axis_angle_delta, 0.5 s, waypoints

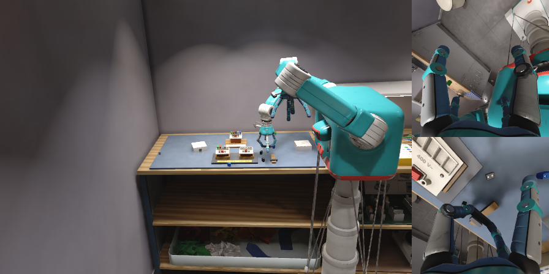R 341 -392 95, 0 0 -100, -100 -1 0, 36, tips 0 -24 122, 87 0 116, 0 26 122, -86 0 117. L 271 60 426, 1 50 -87, -1 -87 -50, 126, tips 0 73 123, 73 0 123, 0 -73 123, -73 0 123. Base. Camera 445 1368 864, 13 -92 -37, -99 -11 -7

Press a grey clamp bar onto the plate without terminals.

right position: 10.8 2.2 1.6; rotation: 0.02 0.14 0.99 0.5; gripper: 2.3; thumb: 0.0 3.5 -2.7; index: -0.8 0.0 0.4; middle: 0.0 -4.9 -4.5; ring: 0.7 0.0 0.4
left position: 0.1 0.0 0.0; rotation: 0.43 0.90 0.04 0.2
base: -0.1 0.0 0.0
